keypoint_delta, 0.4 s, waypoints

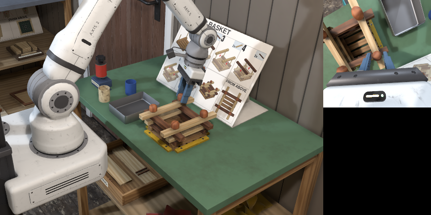R 94 732 1260, -24 97 -7, -29 0 96, 34. Base. Camera 828, 2 53 85, 100 -3 0

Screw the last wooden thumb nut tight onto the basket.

R471497493546508547562508481 B500500500
